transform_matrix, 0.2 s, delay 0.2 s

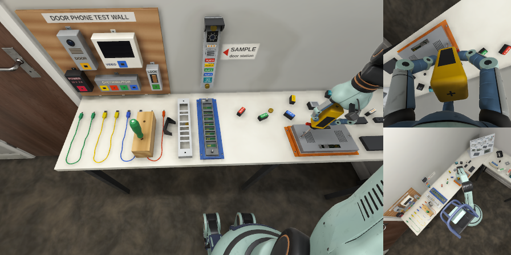R 379 -262 196, 1 -1 -100, 84 54 1, 40, tips 0 -28 144, 32 11 145, -15 15 144. Base. Camera 42 210 682, 52 -1 -85, -1 -100 0
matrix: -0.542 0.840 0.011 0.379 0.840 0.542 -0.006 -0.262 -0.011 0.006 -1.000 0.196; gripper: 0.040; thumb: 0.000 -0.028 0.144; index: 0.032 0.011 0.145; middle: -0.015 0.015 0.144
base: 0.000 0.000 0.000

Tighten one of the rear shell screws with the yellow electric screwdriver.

matrix: -0.569 0.823 0.003 0.379 0.823 0.569 0.004 -0.262 0.001 0.004 -1.000 0.195; gripper: 0.025; thumb: 0.002 0.000 0.131; index: -0.015 -0.003 0.116; middle: -0.008 -0.015 0.132
